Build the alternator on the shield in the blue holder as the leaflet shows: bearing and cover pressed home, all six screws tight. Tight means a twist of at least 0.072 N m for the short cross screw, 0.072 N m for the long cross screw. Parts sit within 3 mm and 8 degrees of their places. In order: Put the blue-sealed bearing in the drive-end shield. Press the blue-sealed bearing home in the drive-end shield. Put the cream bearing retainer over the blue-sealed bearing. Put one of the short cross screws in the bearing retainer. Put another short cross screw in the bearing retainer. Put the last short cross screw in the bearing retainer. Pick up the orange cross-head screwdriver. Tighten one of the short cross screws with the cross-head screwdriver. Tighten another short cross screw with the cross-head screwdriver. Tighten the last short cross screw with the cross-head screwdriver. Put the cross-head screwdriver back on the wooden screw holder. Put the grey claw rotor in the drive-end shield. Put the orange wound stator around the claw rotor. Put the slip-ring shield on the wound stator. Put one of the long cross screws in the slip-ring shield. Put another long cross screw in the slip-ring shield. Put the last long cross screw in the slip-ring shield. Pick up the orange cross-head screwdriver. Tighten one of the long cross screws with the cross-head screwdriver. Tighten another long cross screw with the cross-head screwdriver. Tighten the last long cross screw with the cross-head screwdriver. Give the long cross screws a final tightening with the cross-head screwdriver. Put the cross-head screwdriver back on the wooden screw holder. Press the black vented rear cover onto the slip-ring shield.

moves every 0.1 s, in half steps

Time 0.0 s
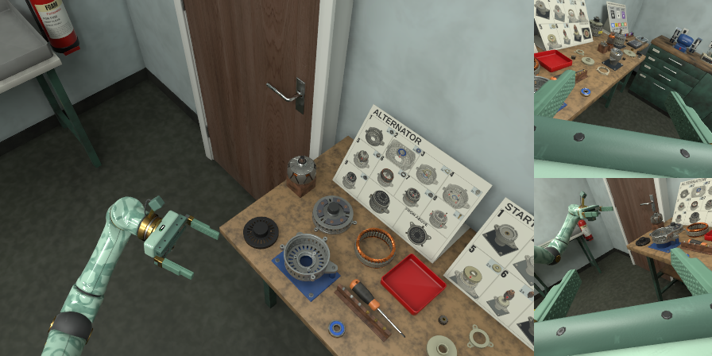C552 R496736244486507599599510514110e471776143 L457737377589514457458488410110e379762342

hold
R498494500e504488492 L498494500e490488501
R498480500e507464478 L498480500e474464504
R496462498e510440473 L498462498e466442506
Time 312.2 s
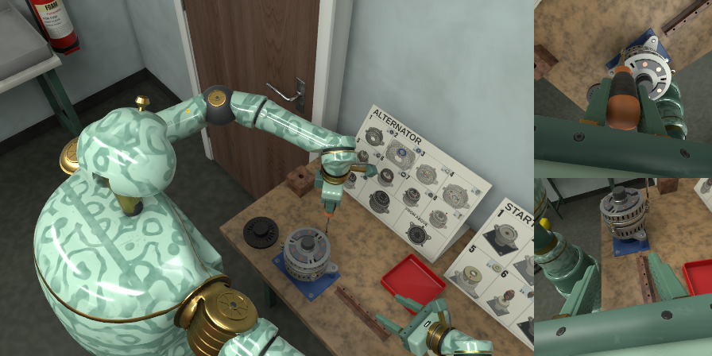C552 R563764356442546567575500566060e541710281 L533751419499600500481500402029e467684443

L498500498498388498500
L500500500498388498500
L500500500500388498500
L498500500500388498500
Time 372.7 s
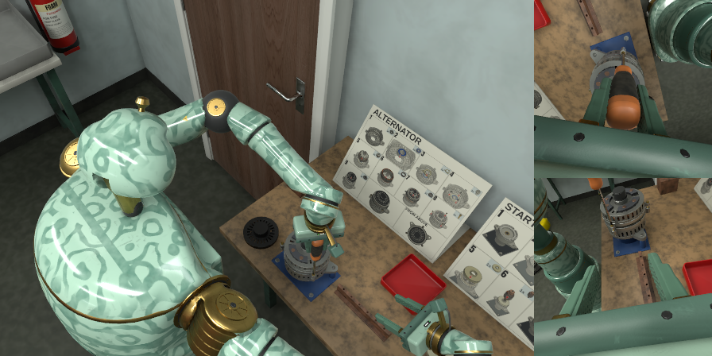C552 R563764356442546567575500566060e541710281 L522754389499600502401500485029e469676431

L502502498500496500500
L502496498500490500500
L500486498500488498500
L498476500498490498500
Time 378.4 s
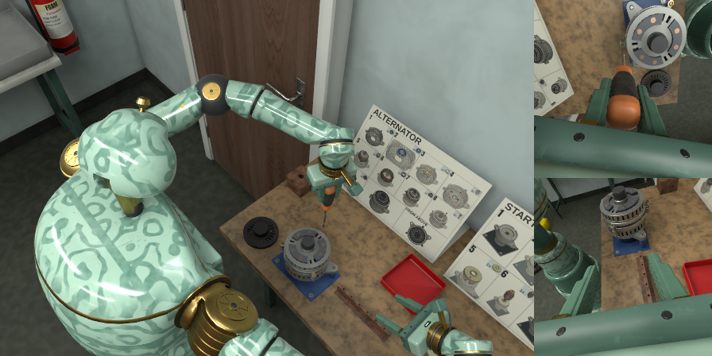C552 R563764356442546567576500566060e541710281 L532746421498600502407499464029e465674442

L513518491500476498500
hold
hold
hold
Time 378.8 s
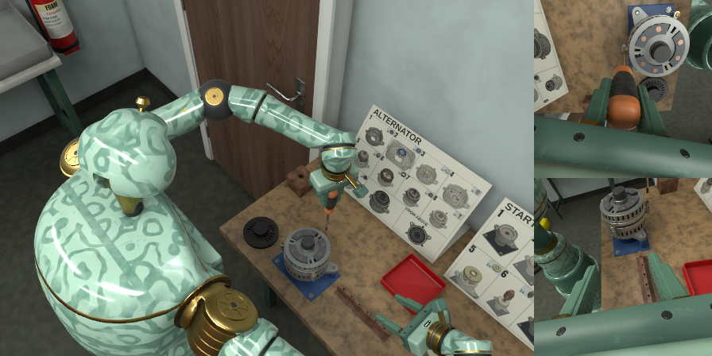C552 R563764356442546567575500566060e541710281 L533748420499600502410500457029e467677440

L498506496500490498500
L498514494500480498500
L498516496500476500500
L498512498500476500500
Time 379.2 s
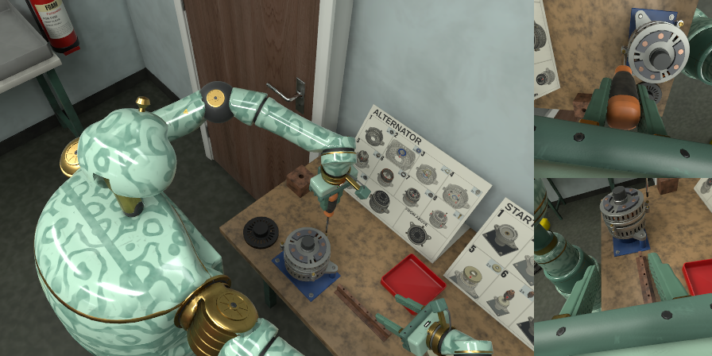C552 R563764356442546567576500566060e541710281 L533750419499600502415500447029e467678440

L498508496500476500500
L498508496500478500500
L498512498
L498514500
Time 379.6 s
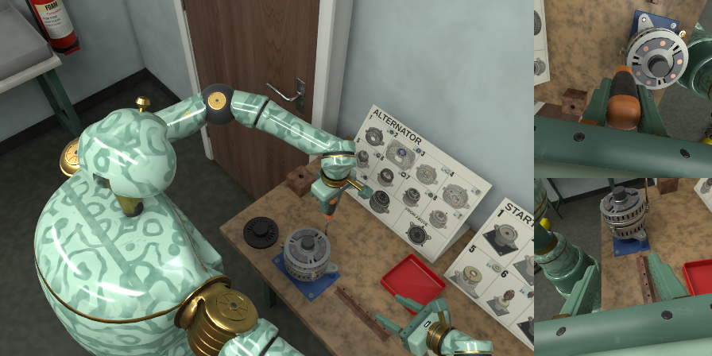C552 R563764356442546567576500566060e541710281 L533753419498600502424500435029e467679440

L500510500500516500500
L500506500500538500500
L500506500500566500500
L500504500500588502500
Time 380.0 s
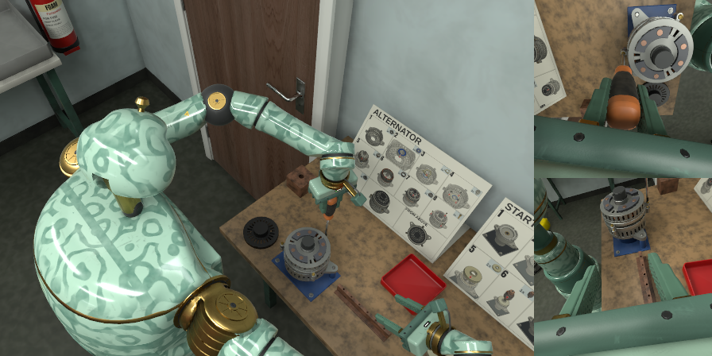C552 R563764356442546567575500566060e541710281 L533754419499600503409500458029e467680440

L500504500500598502500
L500504498500600502500
L500504498498602502500
L500504498498596502500
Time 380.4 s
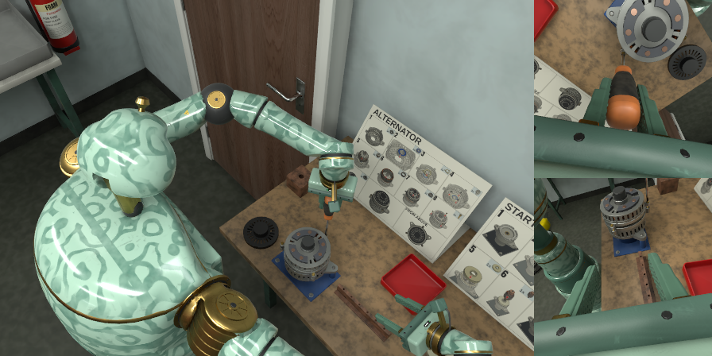C552 R563764356442546567575500566060e541710281 L533754419501600503404500529029e467680441

L498504498498560500500
L498504498498524500500
hold
hold
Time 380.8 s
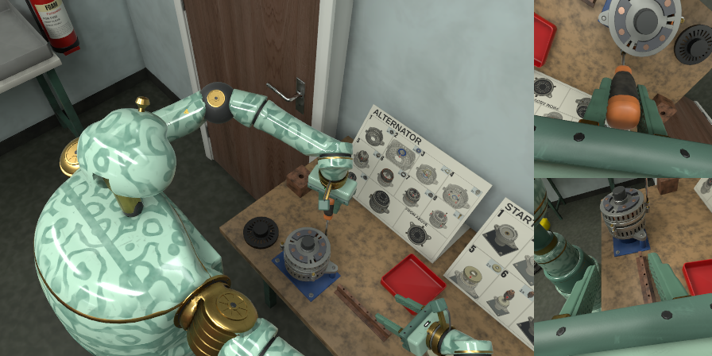C552 R563764356442546567575500566060e541710281 L533754419501600503415500552029e467680442

R489498515 L500500498498496500500
R478496535504500502503 L500496498498488500500
R462496558510500507500e507502512 L498484500498486500500
R451494573513498511492e509512521 L498470500498482500500
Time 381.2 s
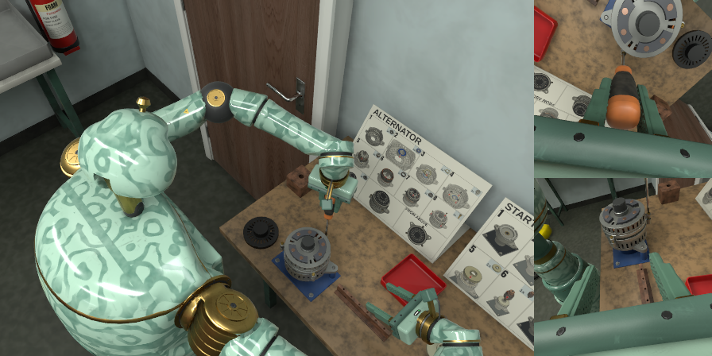C552 R557764365440541568575500566063e541711282 L533752419501600502411500545029e467679441

R445490583515498513500e508522527 L498466500498448498500
R443490585517498513500 L498468500498410498500
R447492579517498513500 L498470500500392498500
R452494571513498511500 L498472500500396500500
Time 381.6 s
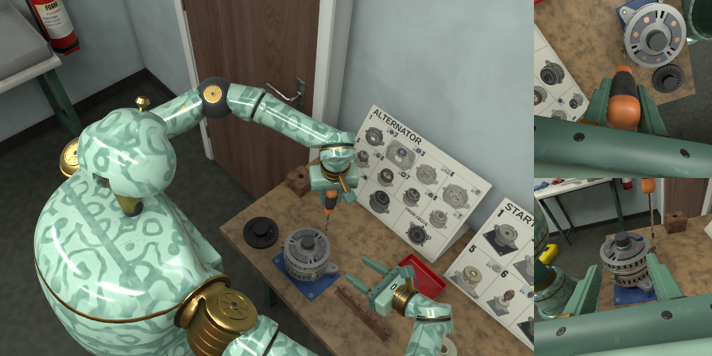C552 R547762380436529571574500567055e543717289 L533746419500600502400500491029e466675441

R465494554510500507500 L500468496496430500500
R478496533506500504500 L497466486492464502500
R489498515 L496472470484470503500
L495482456476462505500
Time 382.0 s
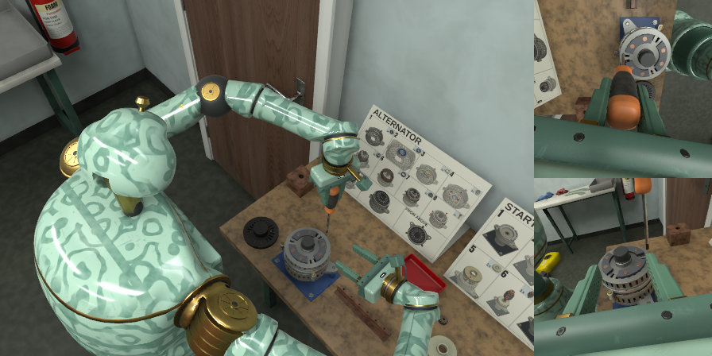C552 R542761389434523572574500568055e544720293 L532739414498600493414495450029e466673440

L495500448468452506500
L495516444461442508500
L497526450459438510500
L498532460457436509500
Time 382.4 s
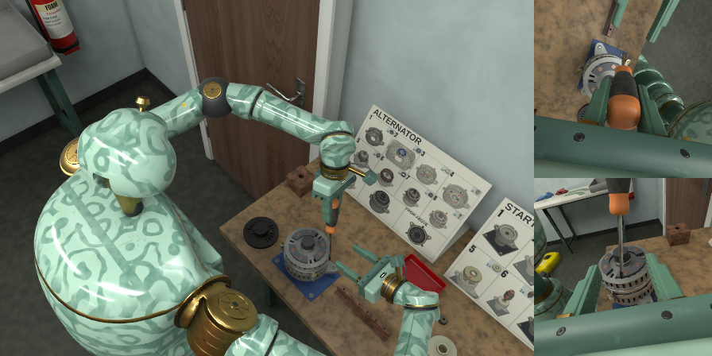C552 R542762389434523572574500568055e544720293 L532742404499595469438475425029e465680446

L500536466457436507500
L502538470457434507500
L503538476457434507500e473556554
L505538480457436507500e465556552
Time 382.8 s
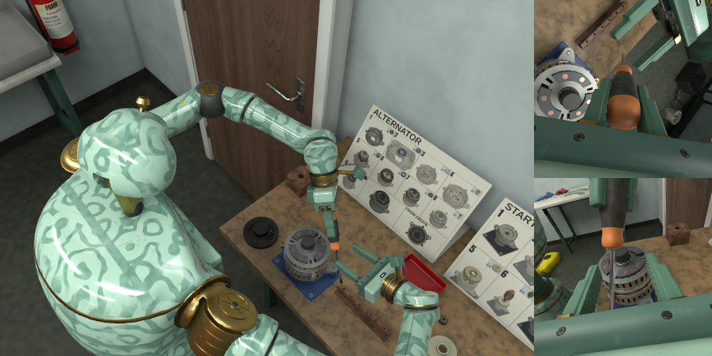C552 R542762389434523572574500568055e544720293 L533751398518580443486444418029e460692458

L505542484457436507500
L505542486457436507500
L505548490461440508500
L504548494465448508500
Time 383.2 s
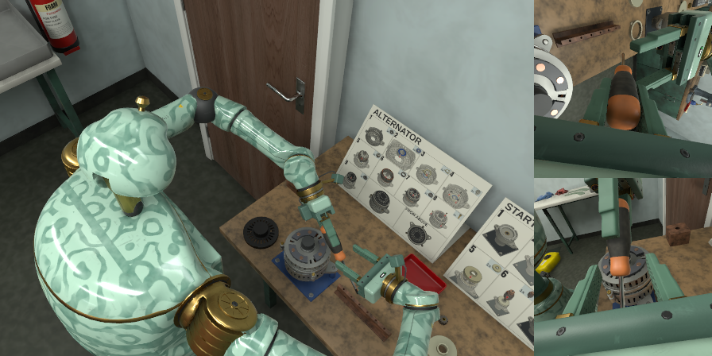C552 R542762389434523572574500568055e544720293 L535761396542564435524424440029e453704466

L502542494472460504500
L500534498480470503500
R498498500 L500522498488480501500
L500512498494490502500
